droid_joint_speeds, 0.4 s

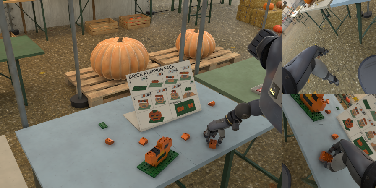R joints -60 -2 17 124 0 -31 23, 157 -341 820, 0 0 -100, 88 -48 0, 14, tips 15 26 124, 18 66 126, 6 44 72, -10 40 64, -21 40 58. L joints -60 6 5 136 6 -43 6, 186 249 865, -6 -2 -100, -100 -6 6, 96, tips 15 12 123, 21 -106 124, 4 -106 125, -13 -107 122, -28 -104 102. Torso joints 839. Base. Camera 638 711 1676, -10 -87 -48, -99 11 2

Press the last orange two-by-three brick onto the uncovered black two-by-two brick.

[0.09, 0.06, -0.09, 0.40, -0.18, -0.54, 0.22, 1.00, 0.001, 0.005, -0.003, 0.002, -0.005, -0.003, 0.000, 0.000, -0.011, 0.000, -0.001, -0.011, 0.000, -0.001, -0.007, 0.01, 0.00, 0.00, 0.00, 0.00, -0.01, 0.00, 0.00, 0.000, 0.000, 0.000, 0.000, 0.000, 0.000, 0.000, 0.000, 0.000, 0.000, 0.000, 0.000, 0.000, 0.000, 0.000, 0.000, 0.000, 0.000, 0.000]
